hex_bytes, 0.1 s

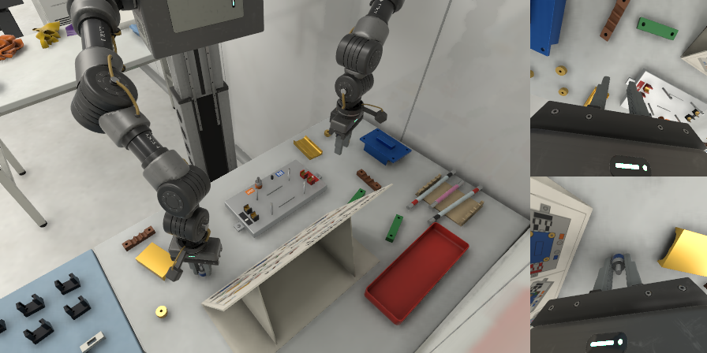R -177 782 410, 0 100 0, -99 0 12, 21. L 209 675 744, -1 100 0, -61 -1 -80, 32. Base. Camera 797, -2 73 68, 100 2 0

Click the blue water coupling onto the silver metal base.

7FD80A7C4800800800FFF800800800800800800B67800800800
